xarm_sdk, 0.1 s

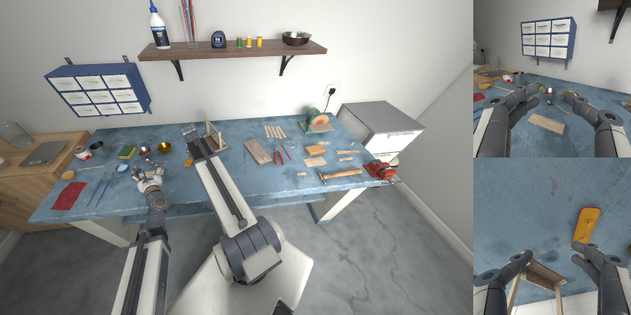R 567 -434 82, 21 -25 -95, 85 53 6, 59, tips 0 -39 146, 12 38 147, -12 38 147. L 622 -170 181, 94 -34 -4, -34 -94 1, 40, tips 0 29 145, 12 -28 147, -12 -28 147. Camera 10 -63 750, 41 -53 -74, -79 -61 0
right.set_servo_cartesian([566.8, -433.7, 81.8, 176.6, 18.7, 120.7])
right.set_gripper_position(400)
right.move_thumb(0.0, -38.7, 145.7)
right.move_index(11.5, 37.6, 146.8)
right.move_middle(-11.5, 37.8, 146.6)
left.set_servo_cartesian([621.8, -169.7, 180.7, 166.3, -87.4, -6.0])
left.set_gripper_position(268)
left.move_thumb(0.0, 29.1, 145.4)
left.move_index(11.5, -27.8, 146.5)
left.move_middle(-11.5, -27.7, 146.5)

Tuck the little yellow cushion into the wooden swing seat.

right.set_servo_cartesian([605.2, -401.3, 69.4, 175.5, 19.0, 116.3])
right.set_gripper_position(402)
right.move_thumb(0.0, -38.7, 145.8)
right.move_index(11.5, 38.0, 146.9)
right.move_middle(-11.5, 38.6, 146.9)
left.set_servo_cartesian([631.3, -153.1, 182.3, 166.9, -87.4, -4.5])
left.set_gripper_position(267)
left.move_thumb(0.0, 29.2, 145.4)
left.move_index(11.5, -27.6, 146.4)
left.move_middle(-11.5, -27.8, 146.5)
